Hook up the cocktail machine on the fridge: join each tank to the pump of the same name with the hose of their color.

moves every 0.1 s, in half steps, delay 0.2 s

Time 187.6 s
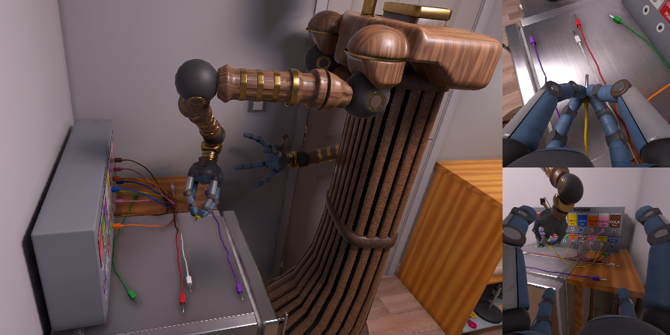C527 R518663590416483448452568555196t500390679i609500679m500609679r391500679e667625611 L474673502492571430423450459009t500512676i511499675m504484678r483504678e475556472

L448478494500536500500e504456493
L448480494503536500500e508464482
L446480496503536500500e511486454
L448480494501536501500e513496444
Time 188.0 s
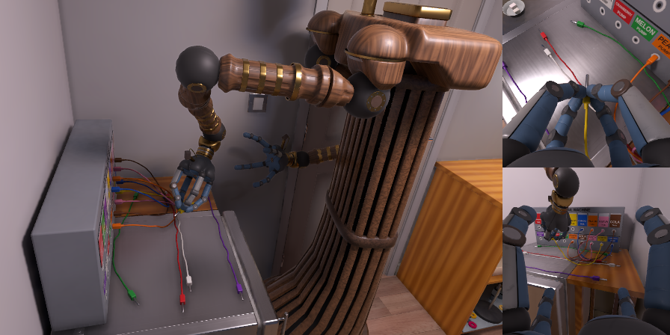C527 R518663590416483448452568555196t500390679i609500679m500609679r391500679e667625611 L460668502471571436414451484009t500512676i511500675m504484678r483505677e475547471

L446480493501536501500e514498442
L446480493500538500500e516488447
L446482493500538500500e518488444
L445484492503536500500e523494437
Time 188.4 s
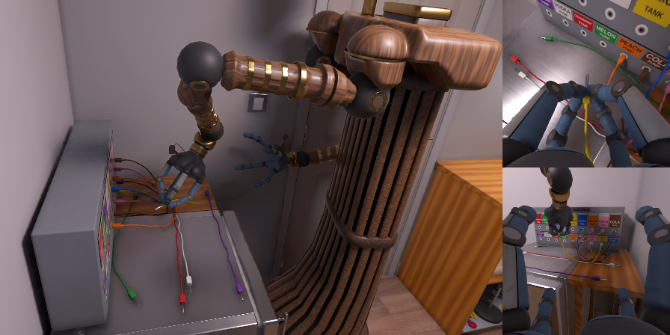C527 R518663590416483448452568555196t500390679i609500679m500609679r391500679e667625611 L447664501455572447413451508009t500512676i511500675m504484678r483505677e478545460

L445486489503536500500e524484441
L444486487501536501500e526482443
L449488487501534501500e529498437
L454492486503532500500e530502439
